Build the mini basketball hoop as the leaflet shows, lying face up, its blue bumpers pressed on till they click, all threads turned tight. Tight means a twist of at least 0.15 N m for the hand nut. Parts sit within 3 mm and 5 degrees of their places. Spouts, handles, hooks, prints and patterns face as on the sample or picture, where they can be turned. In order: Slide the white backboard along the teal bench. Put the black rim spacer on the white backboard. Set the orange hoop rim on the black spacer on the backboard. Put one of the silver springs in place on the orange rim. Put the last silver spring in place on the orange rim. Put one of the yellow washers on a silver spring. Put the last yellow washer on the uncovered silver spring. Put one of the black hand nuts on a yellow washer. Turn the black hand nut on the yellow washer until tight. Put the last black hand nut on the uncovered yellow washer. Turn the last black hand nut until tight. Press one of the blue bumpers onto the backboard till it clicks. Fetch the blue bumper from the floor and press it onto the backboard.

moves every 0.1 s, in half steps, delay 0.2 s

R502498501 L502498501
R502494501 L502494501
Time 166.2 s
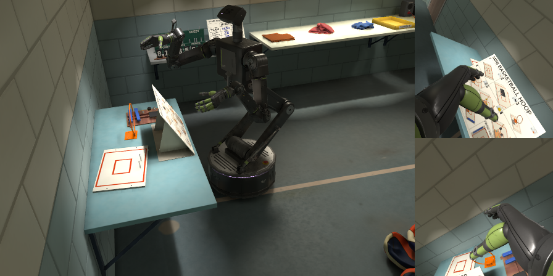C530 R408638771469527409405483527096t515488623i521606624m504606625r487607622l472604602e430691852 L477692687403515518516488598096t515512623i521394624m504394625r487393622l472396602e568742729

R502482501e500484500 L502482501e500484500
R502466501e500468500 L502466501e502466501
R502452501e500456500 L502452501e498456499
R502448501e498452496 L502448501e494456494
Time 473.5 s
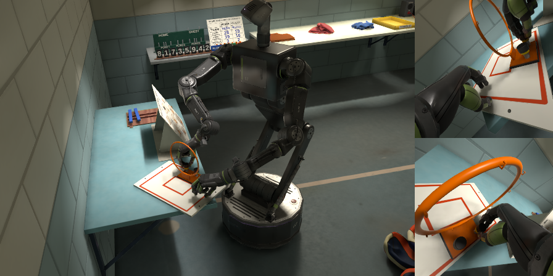C530 R460734601491600497403492524016t514535624i524567625m506564624r491540563l479539557e467665666 L478744554460591504591541491029t516475624i524431625m506430625r490460566l478461559e579698590

R499498504506422503500t500496500i500505500m500507500l500500501
R501498506510396502500i500503500m500504500e435462556
R501500504512390502500t500497500i500499500m500499500 Lt499513501
R500498502510390502500t501494500i500496500r500500501e444456563 Lt499513501
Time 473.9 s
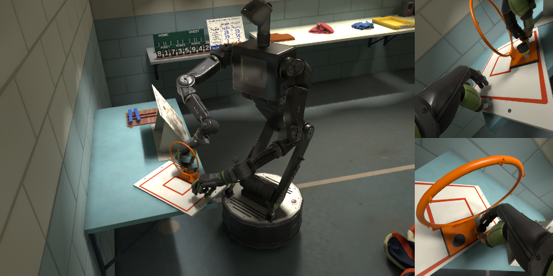C530 R460734601490599497401490491025t513531624i524572625m506570625r491540565l479539559e463662669 L478744554460591504591541491029t516475624i524431625m506430625r490460566l478461559e579698590

R500498502510390502500i500497500
R500498500509390504500t501496500e462454554
R500500500510392502500t501504500i500497500m501497500
R500498500506424501500i500495500m501500500
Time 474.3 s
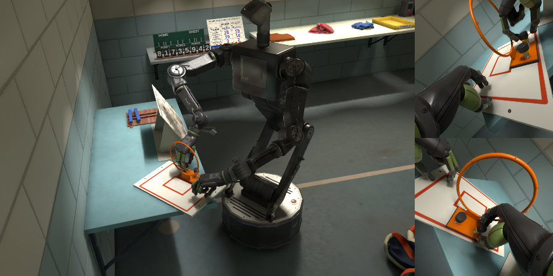C530 R459734601490599497448492415029t514525624i524569625m506569625r491540566l479539559e449651685 L478744554460591504591541491030t515476624i524431625m506430625r490460566l478461559e579698590

R498496500502466500500t501505500i500495500
R502500500498526498500t500504500i500495500m500501500e503512496
R502500500492578497500t500504500i499500500
R502500500488604498500t500504500e525550464
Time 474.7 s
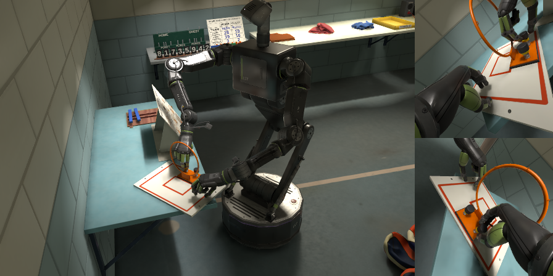C530 R459734601490599497478495403022t515530624i524565626m507569625r491540566l479539559e447646687 L478744554460591504591540491030t515476624i524431625m506430625r490460566l478461559e579698590

R500498500488610498500t500504500 Lt499512502
R500498500490612498500t500504500e547542439
R500500502490612498500t500504499i500495499m500497499
R500498500490610498500t501510496i499491498m500494498r499500497l500500498e565540434
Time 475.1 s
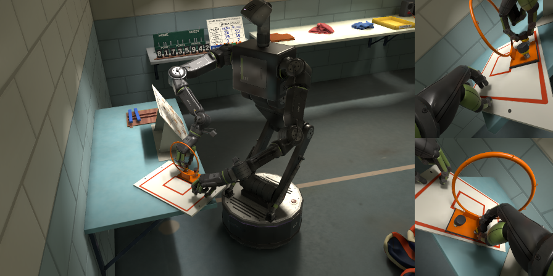C530 R460734601491600497412490454020t515534625i524567626m506569626r491540566l479539559e455657677 L478744554460591504591541491029t516475624i524431625m506430625r490460566l478461559e579698590

R498498500491608496500t502511496m500494498r500500498 Lt498512501
R498498500494576499500t501504499i499497499m500499500r500500499l500500499
R500498502498536500500t500499501i500502500m500503501r500500502l500500501
Rt500497501i500505500m500506501r500500502
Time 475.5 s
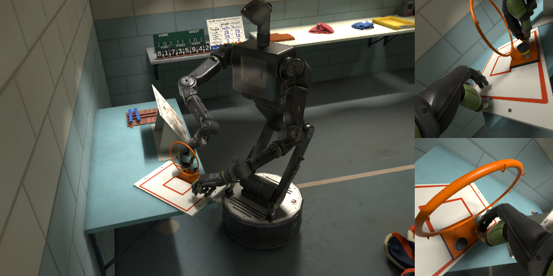C530 R460734601491600497403492525017t514534624i524566626m506566625r490540564l478539558e467665666 L478744554460591504591541491029t516474624i524431625m506430625r490460566l478461559e579698590

R497498504500502500500t500495500i499506500m500507500 Lt497513501
Ri499505500m500504500
Ri500501500m500498500
Rt500495500i500498500m500496500 Lt497513502
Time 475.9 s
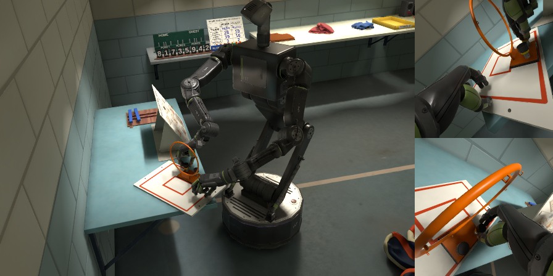C530 R460734601491600497405492530027t514530625i524571626m507573625r490540566l478539559e468666665 L478744554460591504591541491029t515475624i524431625m506430625r490460566l478461559e579698590

Rm500496500l500500501
Rt501496500i500498500
R500498500
Rt501500500i500499500l501500500
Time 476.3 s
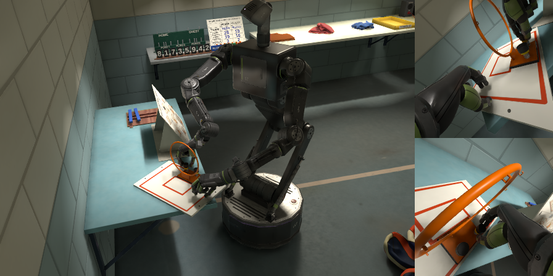C530 R460734601491600497405492530030t515525625i524570626m506569625r490540566l478539560e468666665 L478744554460591504591541491029t515475624i524431625m506430625r490460566l478461559e579698590

Lt498514501
R500498500
hold
R500498500500486500500
R500498502504452501500e468482521
R497498504508424503500
R495498503508414503500
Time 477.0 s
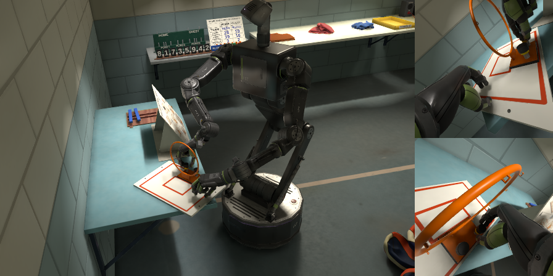C530 R460734601491600497404492526029t515525625i524569626m506569625r490540566l479539559e468665665 L478744554460591504591541491029t515475624i524431625m506430625r490460566l478461559e579698590

R498500502508412501500e448466550 Lt499514501
R500498502508412501500 Lt499514501
R500498502508412503500
R498498500508412501500e465468547
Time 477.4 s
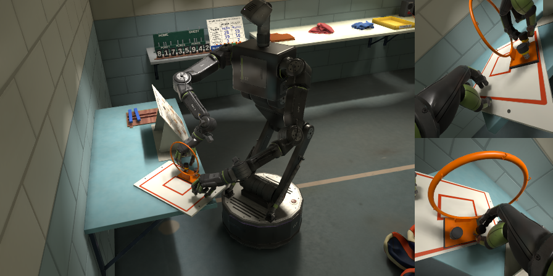C530 R459734600490599497410490458029t515525625i524569626m506569625r490540566l479539559e454657678 L478744554460591504591541491029t514475624i524431625m506430625r490460566l478461559e579698590

R498498500508412501500
R500498500508412501500e478458533 Lt500514502
R502500502508424501500t500506500i500493500m500495500
R498496500504454501500
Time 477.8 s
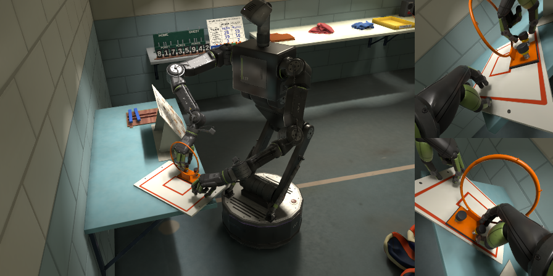C530 R459734600490599497455493411029t515525625i524569626m506569625r490540566l479539559e448649686 L478744554460591504591541491030t514476624i524431625m506430625r490460566l478461559e579698590

R498496498498498500500t500506500i500493500m500495500
R500498500494554499500t500505500i500499499m500495500e505532495
R502500500491594496500t500501500m500497500
R502500500489610496500t501506498i499493498m500497498e530548457
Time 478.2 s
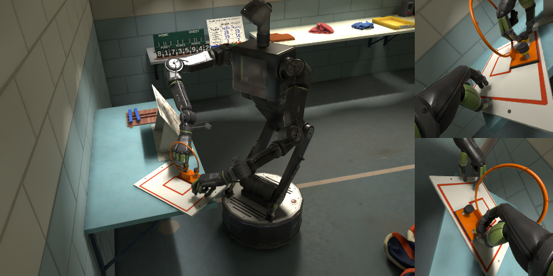C530 R458734600490599497473494404019t515530625i524564626m507564626r490540566l479539559e448649687 L478744554460591504591541491030t515475624i524431625m506430625r490460566l478461559e579698590

R504500499488612498500t502513496i499490498m499495498r500500497l500500498 Lt500513501
R504498499490612498500t503519494i498487497m499493497e555542431
R502498498491612496500i498489497l501500497
R498498498490612498500t504519494i498489497r500500497e569538433
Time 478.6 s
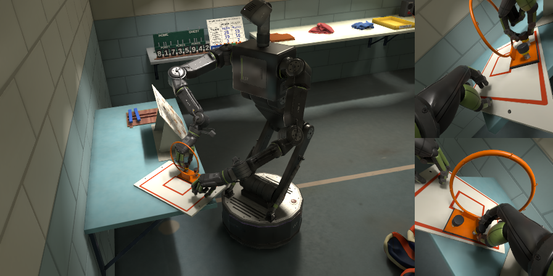C530 R459734601491599496418490444017t514531625i524563626m506562625r490540565l479539559e453657680 L478744554460591504591541491030t515476624i524431625m506430625r490460566l478461559e579698590

R498496498492596499500t503511497i499494498m500496498r500500499l500500499
R498496500496558499500t501502500i500499500m500499500r500500501l500500501
R500498500500506500500t501498500i500503500m500502500
R502498502504448503500t501497500i500505500m500504500l500500501e467482525
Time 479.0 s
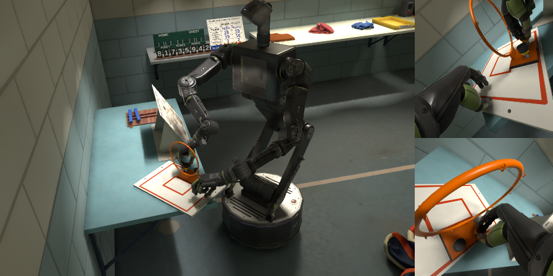C530 R459734601491600497403492523016t513531624i525562626m506561625r491540562l479539556e467665666 L478744554460591504591541491029t515475624i524431625m506430625r490460566l478461559e579698590

R501498504508408503500t501494500i500507500m500507500l500500501
R499498504509392504500t501495500i499505500m500507500r500500501l500500501e434460563
R500498502512390502500m501504500r500500502l500500502
R500498502512390502500t501499499i499500499m501501500e448456564
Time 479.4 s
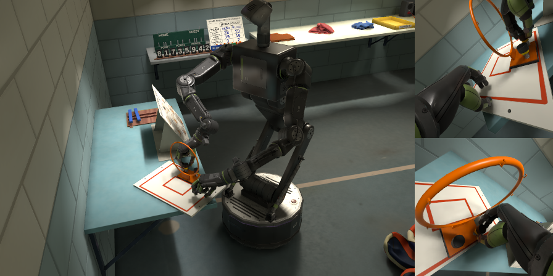C530 R459734601490599497403490480026t513526625i525568626m506567625r491540564l479539558e457660674 L478744554460591504591541491030t515475624i524431625m506430625r490460566l478461559e579698590

R500498502510390502500
R500500502510390502500t501501500e467450549
R500500500508406501500t501504500i500496500m500495500
R498496498504444501500
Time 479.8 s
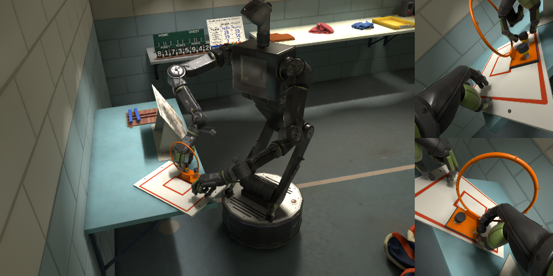C530 R459734600490599498440492420030t514524624i524569625m507569625r491540566l479539559e449653684 L478744554460591504591541491030t515475624i524431625m506430625r490460566l478461559e579698590

R498496498498494500500t500504500i500496500m500495500
R500498500494554499500t500504500i500495500m499500500e505534497
R500500502491596496500m500501500e516546477
R502498500489610496500t500504500i500501500
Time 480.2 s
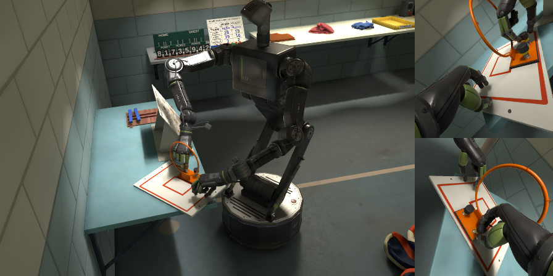C530 R458734600490599497473494404022t515529624i524565625m507565625r491540566l479539559e447650687 L478744554460591504591541491030t515476624i524431625m506430625r490460566l478461559e579698590

R502498500490612498500t500504500e543546443
R502500500490610498500t500503499i499496499m500497499
R500500498490610498500t501509497i499490498m500494498r499501498l500500498e563542432 Lt499512501
R498500498491610496500t503516494i499489497m499492497r500500497
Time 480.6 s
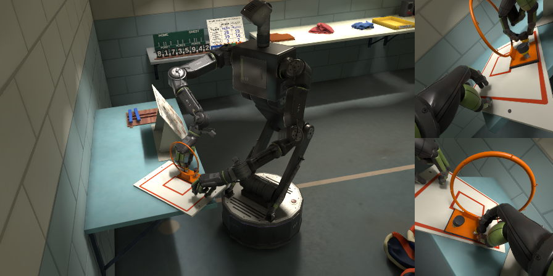C530 R459734601491600497417490444020t515531624i524566626m507566625r491540566l479539559e453657680 L478744554460591504591540491030t515475624i524431625m506430625r490460566l478461559e579698590

R498498498492594499500t502510498i499495499m500496499r500500498e565528441
R500498498496556499500t501502500i500501500m500502500r500499501l500500501
R500498500500506500500t501498501i500504500m501505501r500500502
R500498502504448501500t501496500i500506500m500506501
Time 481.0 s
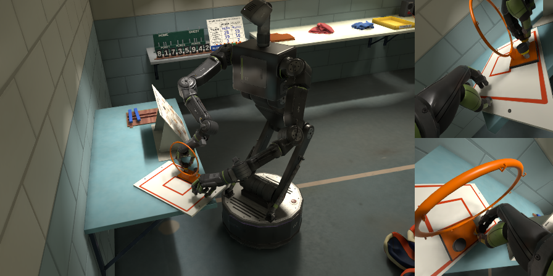C530 R459734601490599497403491523017t513531624i524563626m506563624r490540563l479539558e467666666 L478744554460591504591541491029t515475624i524431625m506430625r490460566l478461559e579698590

R499498504508406503500t501495500m500505500e438468552
R499500504509390504500t501495500m500501500
R502498502511390504500i499500500r500500501e442458561
R500498502512390502500m500499500
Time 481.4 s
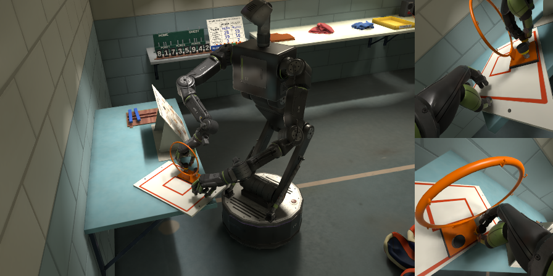C530 R459734601490599497403490479027t514527624i524569626m506569625r490540565l478539559e457661675 L478744554460591504591541491029t515475624i524431625m506430625r490460566l478461559e579698590

R498498502510390502500i500499500e457458557
R498500502510390502500
R500498500508406501500t501506500i500494500m500496500e481454525
R498496498504444501500
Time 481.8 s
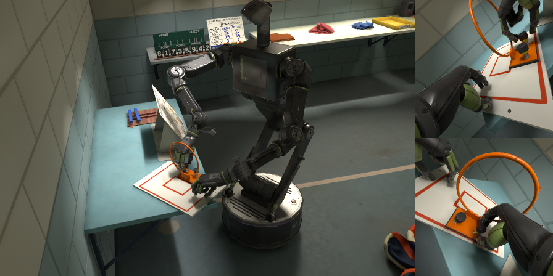C530 R459734601490599497449493414029t514525625i524569626m506568625r490540566l478539559e448651687 L478744554460591504591540491029t515475624i524431625m506430625r490460566l478461559e579698590

R500496498500494500500i500494500m500495500
R502498500494554497500t500505500i500499500m500502500l500500501e505530497
R500498502491594496500t500505500
R500498500488610498500t500501499i500496499m500498499e532552455
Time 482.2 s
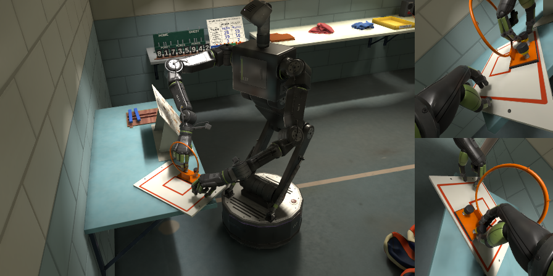C530 R459734600490599498473495404019t515530625i524564626m507565625r490540566l478539559e447650687 L478744554460591504591540491030t515475624i524431625m506430625r490460566l478461559e579698590

R500500500488612498500t501506498i499492498m500493499r500501499l501500499
R502500500490610498500t501513496i498488497m499491498r500500497l501500497e552540434
R502498500490610498500t502517494i498489496m499492497 Lt499512502
R500498498490610498500r500500497l501500497
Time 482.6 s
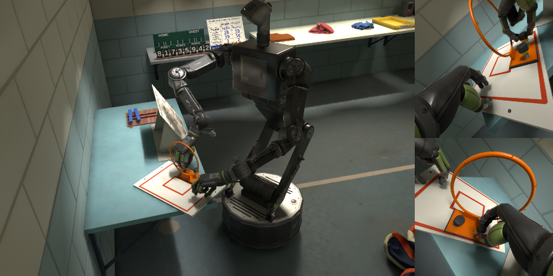C530 R459734600491599496418490444019t515531624i525564626m507565625r490540566l478539560e453658680 L478744554460591504591541491030t515475624i524431625m506430625r490460566l478461559e579698590

R498498500492594497500t501510497i499494498m500496498r500500499l500500499e565530441
R500496502496556499500t501501500i500500501m501500500r500500501l500500501
R500496502498522500500t500498501i500503501m501502501r500500502
R498498502t500496500i500504500m500504500 Lt498513501
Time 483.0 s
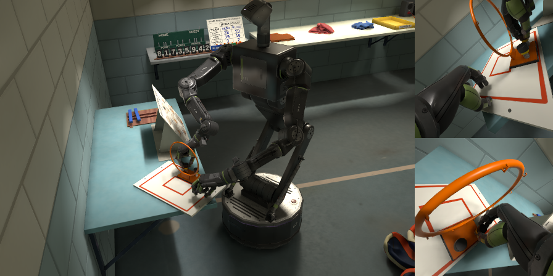C530 R459734600491600497403492524016t515532624i525563626m506563625r491540563l479539556e468666666 L478744554460591504591541491029t516474624i524431625m506430625r490460566l478461559e579698590

Rt500495500i499507499m500506500l500500501
Rt500495499i499505499m500504500r500500501l500500501 Lt498513501
Rt500497500i499502500l500500501 Lt498513501
R500498500502486502500m500499500r500500501l500500501
